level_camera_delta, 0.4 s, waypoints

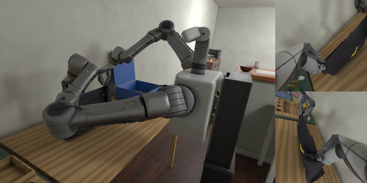R -199 349 1198, 4 100 2, -97 5 -24, 0, tips 17 43 134, 27 54 136, 5 53 135, -11 52 132. L -335 369 955, 4 100 -4, 73 -5 -69, 0, tips 17 -41 134, 26 -52 135, 5 -51 135, -11 -51 132. Base. Camera 1426, 2 31 95, 100 -7 0

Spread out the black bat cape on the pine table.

R530537480500496497500t506543475i491474486m500488493r500500500 L529534479496500496500t506456476i492524487m500513492
